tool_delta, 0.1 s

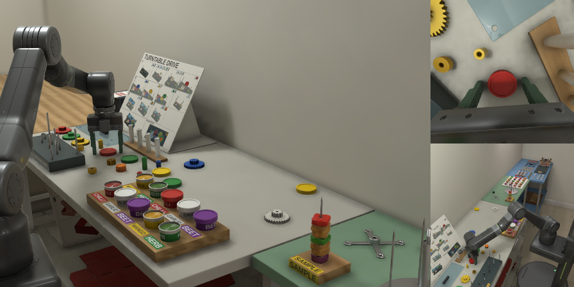R -367 616 1845, 0 100 0, 99 0 12, 74. Base. Camera 629, -1 31 95, 100 2 0

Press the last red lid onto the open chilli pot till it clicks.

R500500500500500500471 B500500500
